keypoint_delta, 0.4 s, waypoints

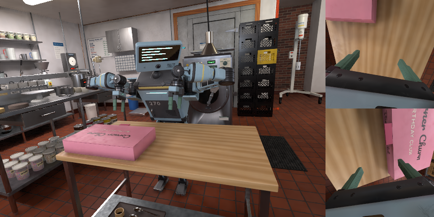R -325 282 1216, -9 94 -33, -24 -34 -91, 100. L 54 252 1045, -14 98 -14, 47 19 86, 110. Base. Camera 436, -2 24 97, 100 7 0

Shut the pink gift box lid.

R467476504515496536524518511 L500500500 B500500500
